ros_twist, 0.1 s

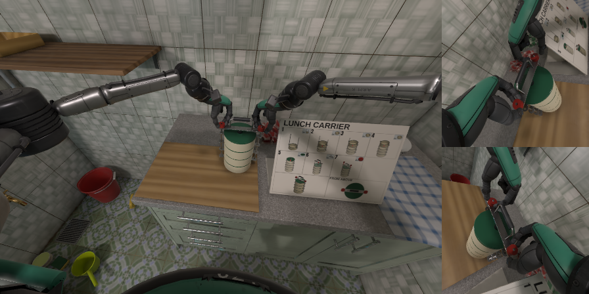R 569 -73 1139, 0 0 -100, 78 63 0, 31, tips 15 24 124, 24 70 125, 6 70 126, -10 40 66, -22 39 59. L 567 78 1142, -1 -1 -100, -73 68 0, 18, tips 15 -30 124, 23 -62 126, 6 -63 125, -11 -43 56, -22 -42 51. Base. Head 8 45. Camera 82 12 1506, 70 10 -71, 14 -99 0

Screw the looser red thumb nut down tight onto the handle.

right_twist: {linear: {x: -0.004, y: 0.010, z: -0.005}, angular: {x: 0.00, y: 0.00, z: 0.00}}
right_gripper: {position: 0.030}
right_thumb: {thumb_x: 0.000, thumb_y: 0.000, thumb_z: 0.000}
right_index: {index_x: 0.000, index_y: 0.000, index_z: 0.000}
right_middle: {middle_x: 0.000, middle_y: 0.000, middle_z: 0.000}
right_ring: {ring_x: 0.000, ring_y: 0.000, ring_z: 0.000}
right_little: {little_x: 0.000, little_y: 0.000, little_z: 0.000}
left_twist: {linear: {x: 0.000, y: 0.000, z: 0.000}, angular: {x: 0.00, y: 0.00, z: 0.00}}
left_gripper: {position: 0.003}
left_thumb: {thumb_x: 0.000, thumb_y: 0.000, thumb_z: 0.000}
left_index: {index_x: 0.000, index_y: 0.000, index_z: 0.000}
left_middle: {middle_x: 0.000, middle_y: 0.000, middle_z: 0.000}
left_ring: {ring_x: 0.000, ring_y: 0.000, ring_z: 0.000}
left_little: {little_x: 0.000, little_y: 0.000, little_z: 0.000}
cmd_vel: {linear: {x: 0.000, y: 0.000}, angular: {z: 0.00}}
head: {pan: 0.00, tilt: 0.00}
